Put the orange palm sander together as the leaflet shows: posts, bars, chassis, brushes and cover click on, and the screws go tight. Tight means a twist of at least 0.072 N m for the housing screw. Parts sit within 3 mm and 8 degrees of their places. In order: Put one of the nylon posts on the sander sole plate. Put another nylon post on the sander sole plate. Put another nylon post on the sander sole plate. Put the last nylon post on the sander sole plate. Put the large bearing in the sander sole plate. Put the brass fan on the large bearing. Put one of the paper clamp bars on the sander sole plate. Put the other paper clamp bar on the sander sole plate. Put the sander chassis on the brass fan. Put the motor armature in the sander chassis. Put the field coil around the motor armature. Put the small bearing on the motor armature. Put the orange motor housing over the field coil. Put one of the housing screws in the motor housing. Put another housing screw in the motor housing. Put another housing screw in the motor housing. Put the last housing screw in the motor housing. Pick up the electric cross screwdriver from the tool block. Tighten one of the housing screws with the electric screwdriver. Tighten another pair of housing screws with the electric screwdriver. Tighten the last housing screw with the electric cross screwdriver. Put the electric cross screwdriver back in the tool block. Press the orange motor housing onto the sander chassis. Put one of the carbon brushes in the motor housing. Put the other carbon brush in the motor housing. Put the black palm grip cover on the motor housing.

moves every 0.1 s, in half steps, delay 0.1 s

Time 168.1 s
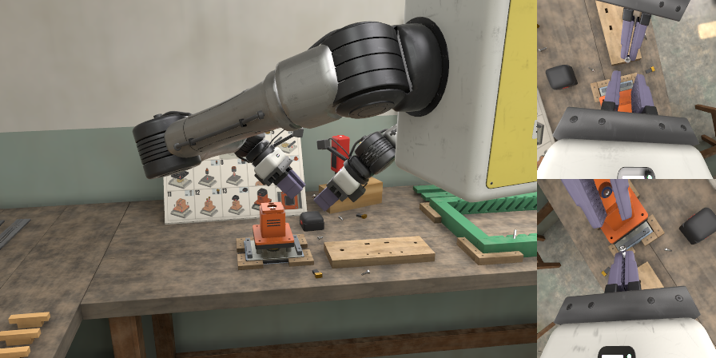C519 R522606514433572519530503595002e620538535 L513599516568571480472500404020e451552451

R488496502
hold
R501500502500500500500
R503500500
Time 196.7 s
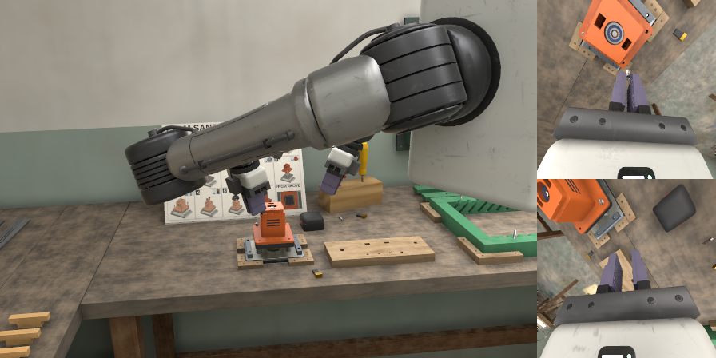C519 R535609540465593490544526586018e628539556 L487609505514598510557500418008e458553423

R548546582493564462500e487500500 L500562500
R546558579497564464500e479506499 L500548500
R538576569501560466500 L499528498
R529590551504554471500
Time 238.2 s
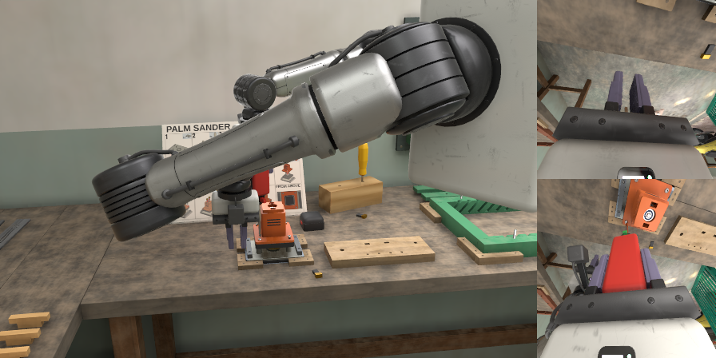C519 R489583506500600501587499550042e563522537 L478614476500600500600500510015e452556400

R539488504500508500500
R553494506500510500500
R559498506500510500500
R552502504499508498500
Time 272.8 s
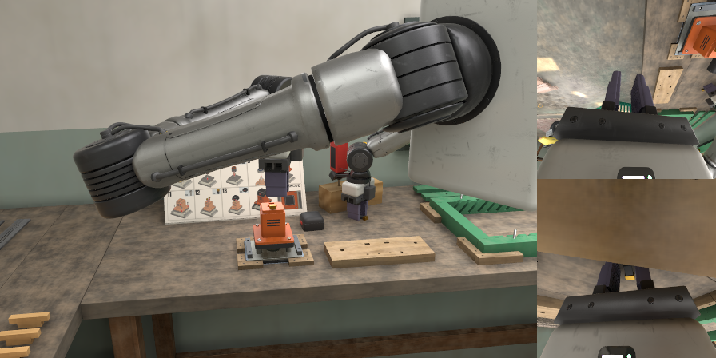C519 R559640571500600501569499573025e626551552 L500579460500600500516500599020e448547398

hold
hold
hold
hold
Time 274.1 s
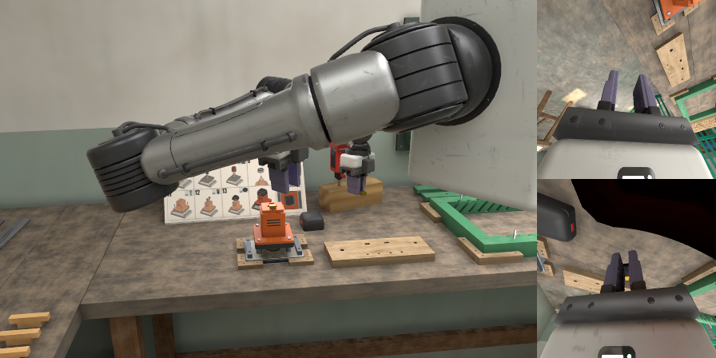C519 R553614561493598482584516552011e632542555 L505581476506598517577485562027e450548406

R429470387446554503500 L516502539522570508500
R426478387445552499500e465526495 L514504540523568510500
R428484386441550494500e460532492 L516506541523568512500
R428486386441546491500e459540487 L516508541524566514500
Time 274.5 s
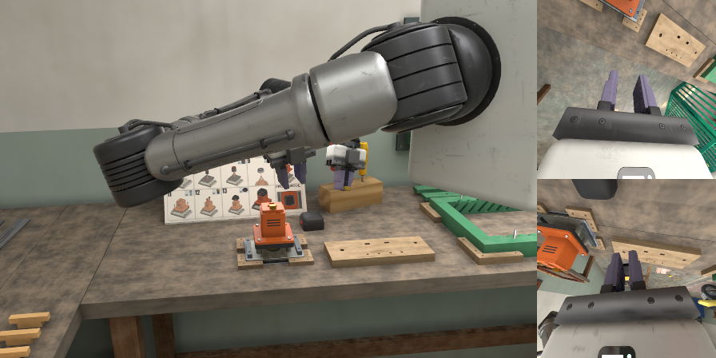C519 R540609540482587453595527513011e625547554 L508581484511596527597484520027e451547410

R425490383441542488500e455548483 L516514539525566515500
R425488383443538484500e450550479 L513522536525562515500
R428484389448532483500e448546478 L511530530519546513500
R434482399456524484500e450540476 L509538524513530510500
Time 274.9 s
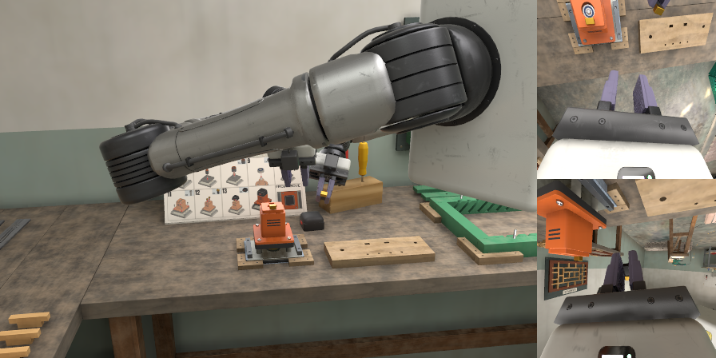C519 R524606515472563428596513474011e615557549 L511585492515591538596496472027e452549412

R452484425471516490500e461528480 L510540518
R469488453483510495500e476514489 L507534515
R485494479492504496500 L503522510500500500500
R492498491496502498500 L501512504
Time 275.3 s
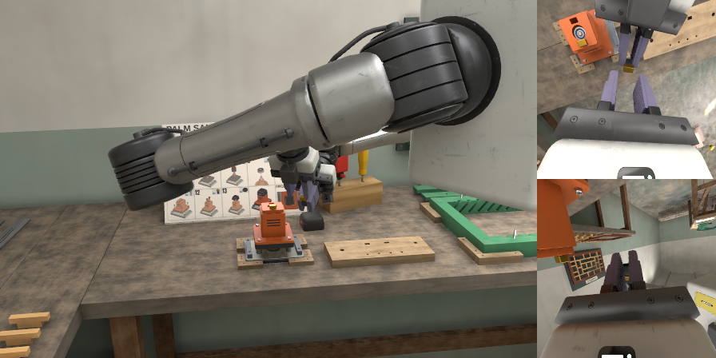C519 R515603500468551420593500463011e608561547 L513593496516590540593500463027e454552414

hold
hold
hold
hold
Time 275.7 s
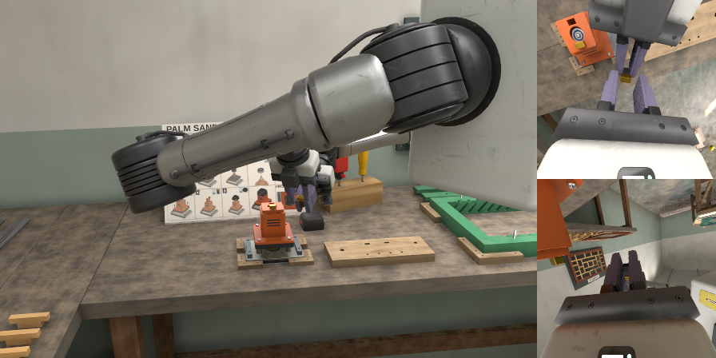C519 R514603500467550420593500462011e608561546 L513594496516590540593500463027e454553414

L501510504498500501500
L502518509497502500500
L503516507497502500500
L501506504498500501473
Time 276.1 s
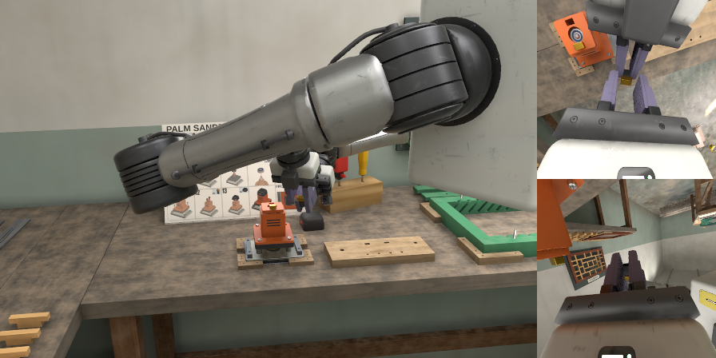C519 R514603500468550420593500462011e608561546 L513596497516591538593499462027e455554415

L498502501
hold
hold
hold
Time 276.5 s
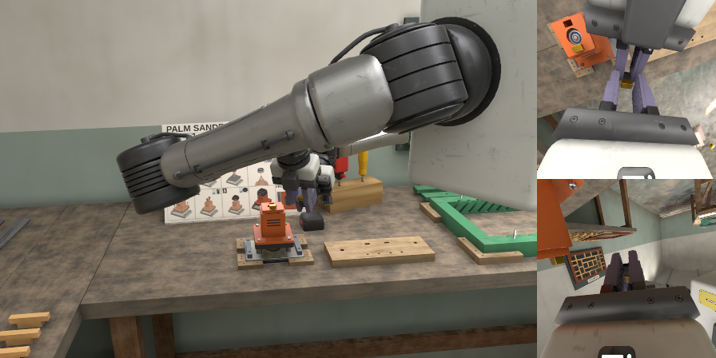C519 R514603500467550420593500462011e608561546 L513597497516591538593500462016e455554416

L500500500
R500500500500500500510
R500500500500500500509
hold
hold
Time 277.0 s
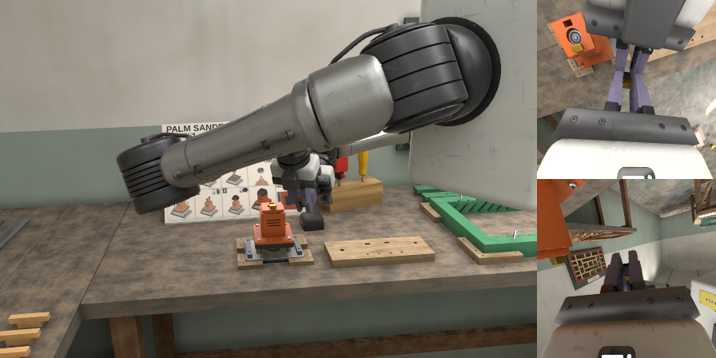C519 R514603500467550420593500462020e608561546 L513597497516591538593500462015e455554416

hold
hold
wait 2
R508500516501498502500 L497482493
R515500534505496503540 L492466491497498500500e487474497
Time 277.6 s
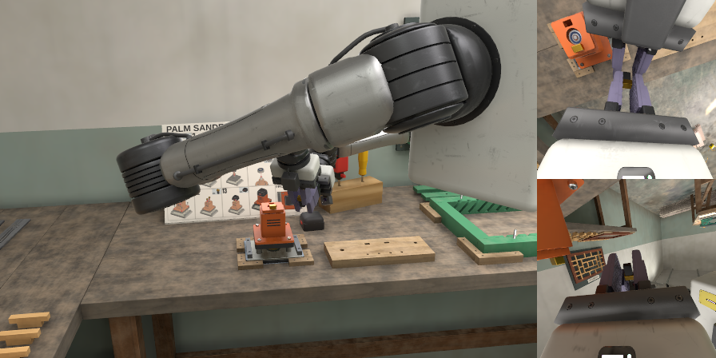C519 R514603500468550420593500463020e609561547 L513596497516591538593500462015e455553415

R515502547519488513540 L479466512487488500500
R513504554532478523540 L467478545477476500500
R514506561541468531540 L453494579466464502500
R513506564545462533540 L444510599458454506500
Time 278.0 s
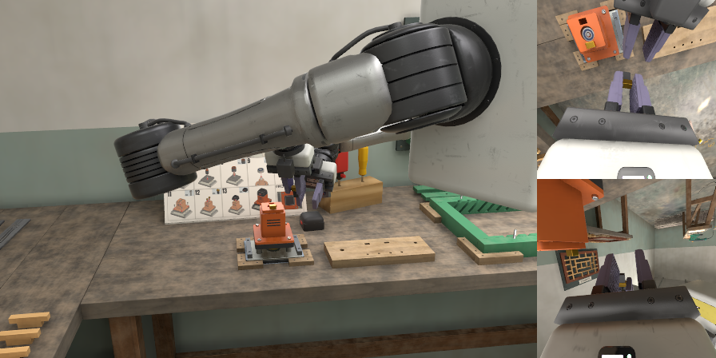C519 R517603510470559425595517475037e611558549 L507590502511595528597496474015e457547425

R512508562546458532532 L447528600458454508500
R511510561547454529500 L457540584465460511500
R510512556546452527500e493472511 L475546549479474509500
R509514555543450524500 L490544516491488505500
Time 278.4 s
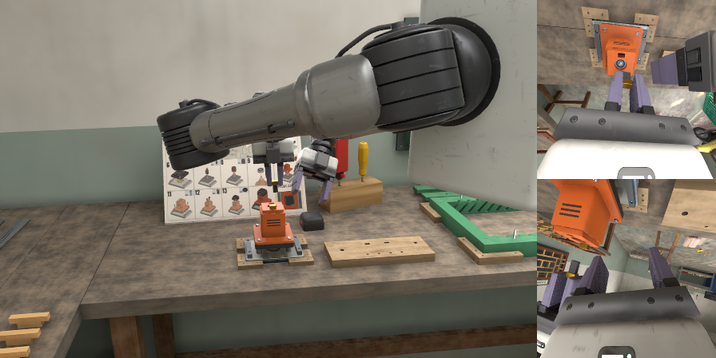C519 R520605524476576440590541517072e611553551 L497597522502600502600498506015e469545445

R509514555543448522500 L496530501497496503500
R507516553542446520500
R507516556541444516500
R507518556540442511500
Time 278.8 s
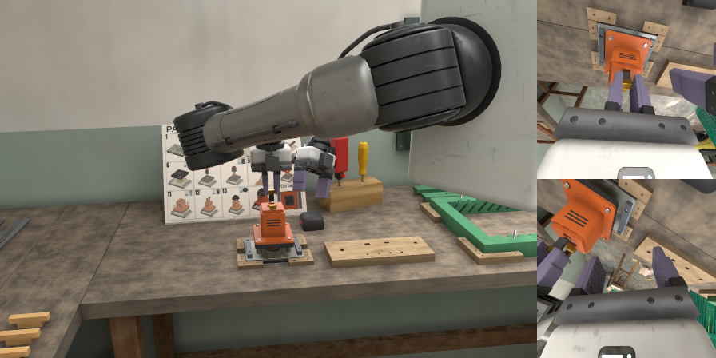C519 R522609536483589458567542562073e609549552 L496601523500600500600500509015e471547446

R507522553538440508500
R507526553536440507500e481484502
R507530553535438502500
R506536552534438501500
